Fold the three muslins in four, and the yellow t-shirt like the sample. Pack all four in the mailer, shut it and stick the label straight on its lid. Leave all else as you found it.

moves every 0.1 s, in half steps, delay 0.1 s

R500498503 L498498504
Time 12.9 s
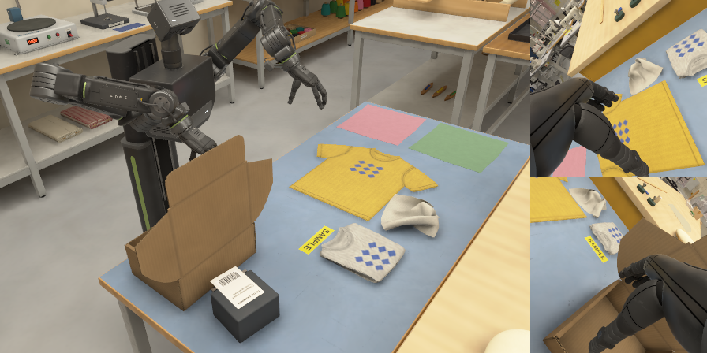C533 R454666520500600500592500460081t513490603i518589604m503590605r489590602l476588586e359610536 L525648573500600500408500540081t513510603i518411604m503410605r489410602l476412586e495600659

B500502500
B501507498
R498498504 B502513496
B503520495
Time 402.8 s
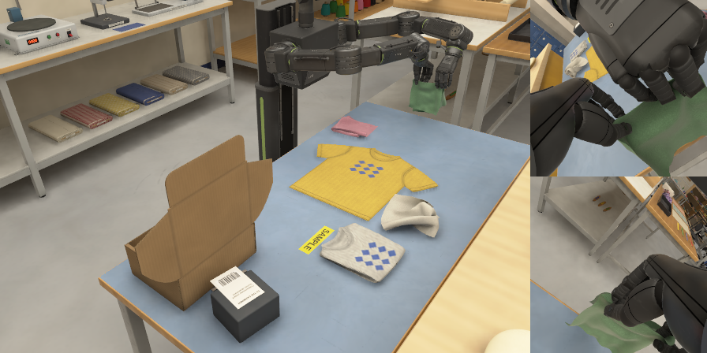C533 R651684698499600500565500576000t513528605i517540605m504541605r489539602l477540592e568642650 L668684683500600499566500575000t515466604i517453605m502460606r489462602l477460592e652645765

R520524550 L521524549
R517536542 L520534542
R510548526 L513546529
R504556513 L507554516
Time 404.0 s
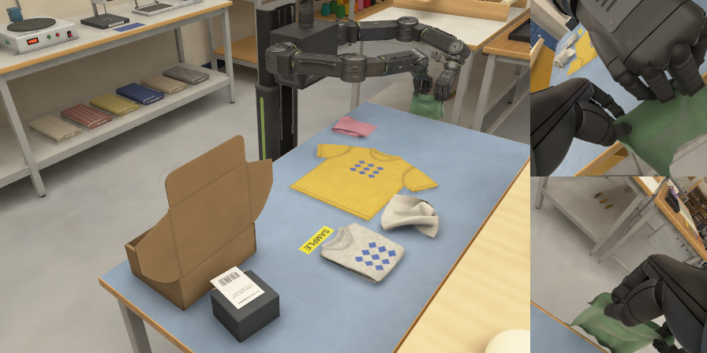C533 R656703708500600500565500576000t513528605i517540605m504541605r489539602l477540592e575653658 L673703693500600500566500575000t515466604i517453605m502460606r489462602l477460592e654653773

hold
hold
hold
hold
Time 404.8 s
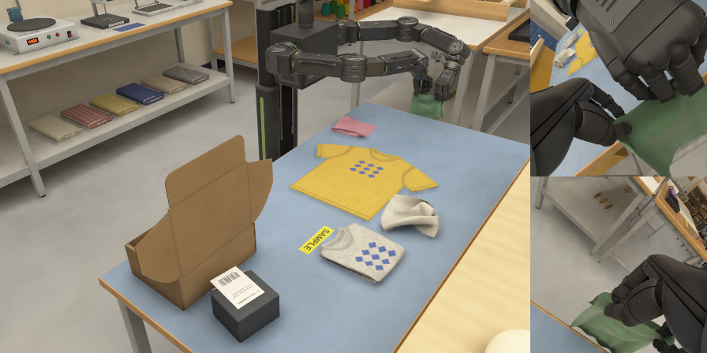C533 R656703708500600500565500576000t513528605i517540605m504541605r489539602l477540592e575653658 L673703693500600500566500575000t515466604i517453605m502460606r489462602l477460592e654653773

hold
hold
hold
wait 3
R496508498e503518500 L497506497
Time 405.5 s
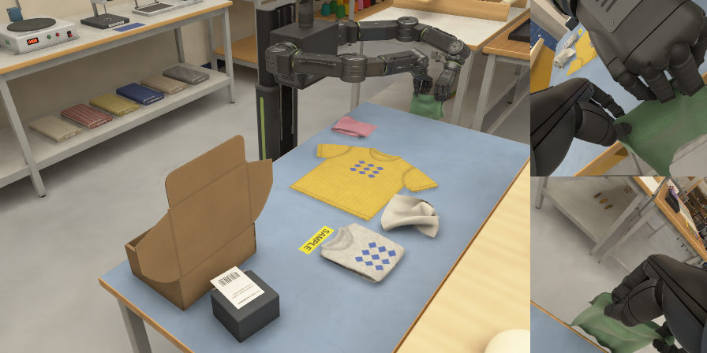C533 R656703708500600500565500576000t513528605i517540605m504541605r489539602l477540592e575653658 L673703693500600500566500575000t515466604i517453605m502460606r489462602l477460592e654653773

R493520496e499528499 L496518496
R489532491e496540493 L492530491
R485540487 L488538487
R478544479 L481542480
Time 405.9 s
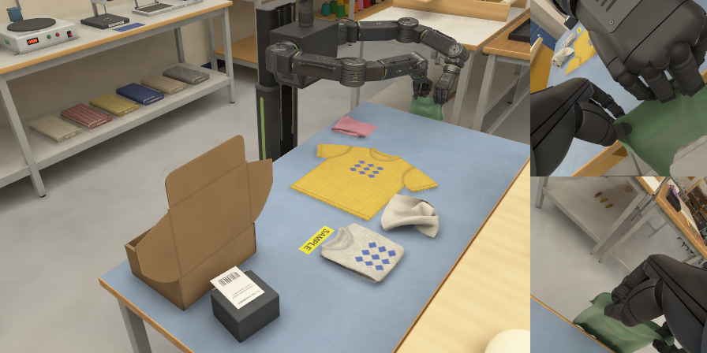C533 R655706707500600500565500576000t513528605i517540605m504541605r489539602l477540592e574656657 L672707692500600500566500575000t515466604i517453605m502460606r489462602l477460592e654654773

R471542469 L474540472499498499500
R463536463 L466534464
R460526458 L462524459501498499500
R458516455501502499500 L460514455503500497500
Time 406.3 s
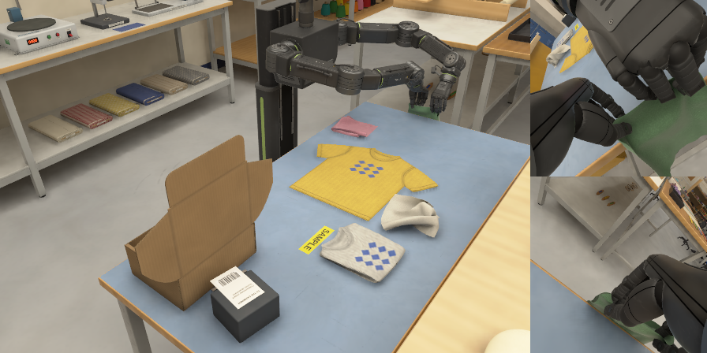C533 R650714702500600500565500576000t513528605i517540605m504541605r489539602l477540592e571662652 L667714687500600500565500576000t515466604i517453605m502460606r489462602l477460592e654658770

R456510453504502496500 L458508452504500496500
R453504453506500495500e455506449 L458504452506500495500
R453502453507500496500 L456500453506500495500e493490452
R455500452506500497500 L458498452504500493500
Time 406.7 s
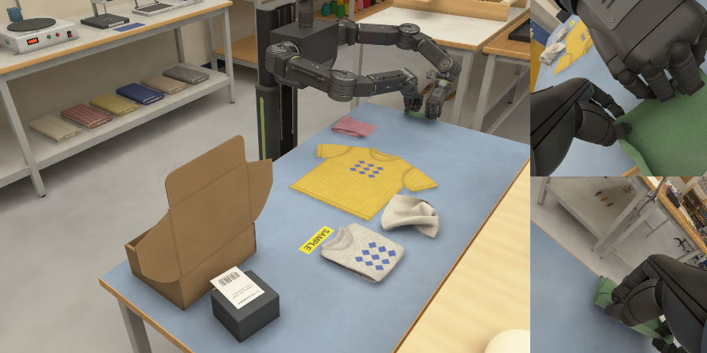C533 R643716693503600502566496575000t513528605i517540605m504541605r489539602l477540592e563663643 L660716679502600503565496576000t515466604i517453605m502460606r489462602l477460592e653658763

R456500453506500497500 L458498452503500494500
R456500453506500495500 L456500450504500496500
R455502455506500495500 L455500452506500495500
R453504453507500496500 L458502452507500493500
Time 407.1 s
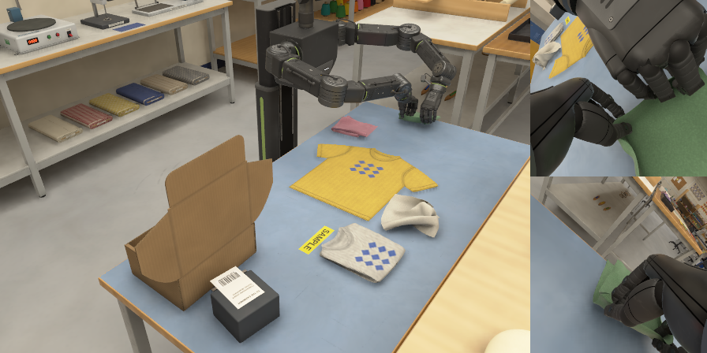C533 R636716685506600506566492575000t513528605i517540605m504541605r489539602l477540592e553665635 L653716670505600506565492575000t515466604i517453605m502460606r489462602l477460592e651657755

R455504455507500496500 L458502452507500493500
R459502456509500495500e447512473 L462502456507500493500e479490443
R462504462507500496500 L465500459504500493500
R468502469506500495500 L470500468504500493500
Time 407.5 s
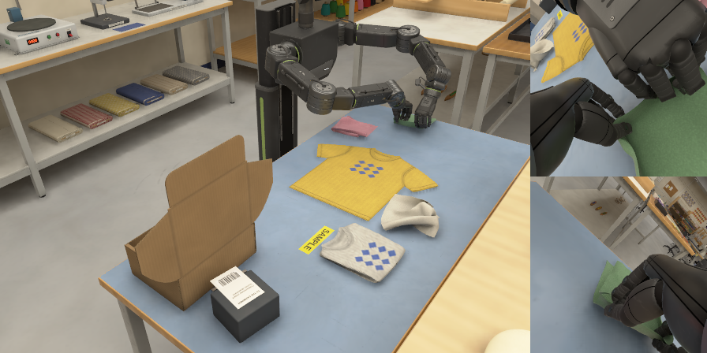C533 R628716676510599511565486574000t513528605i517540605m504541605r489539602l477540592e543668629 L646717662509599511565485575000t515466604i517453605m502460606r489462602l477460592e648656746

R475502477 L477500475
R485500487 L488500487
R493500496
hold
